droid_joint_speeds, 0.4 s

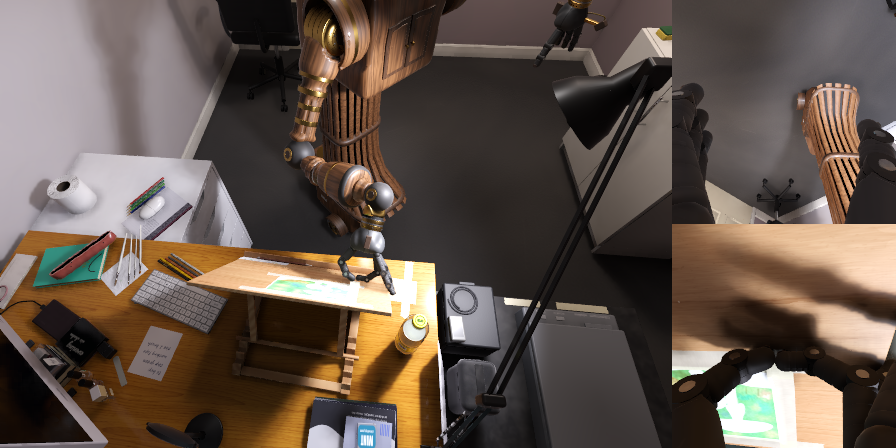R joints 6 32 105 -14 -82 -36, 569 -555 885, 45 -68 -58, 80 59 -8, 0, tips 0 -17 132, 23 93 136, 0 1 127, -23 94 137. L joints -12 140 121 -49 56 -66, 435 370 1085, 0 0 -100, 0 -100 0, 126, tips 0 76 145, 23 -74 147, 0 -74 147, -23 -74 147. Torso joints 717. Camera 819 -799 1752, -42 31 -85, 63 78 -3

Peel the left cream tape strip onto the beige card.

[0.05, 0.04, 0.01, 0.12, -0.13, -0.03, 1.00, 0.000, 0.002, 0.000, 0.000, 0.000, 0.000, 0.000, 0.000, 0.000, 0.000, 0.000, 0.000, 0.00, 0.00, 0.00, 0.00, 0.00, 0.00, 0.00, 0.000, 0.000, 0.000, 0.000, 0.000, 0.000, 0.000, 0.000, 0.000, 0.000, 0.000, 0.000, 0.000]
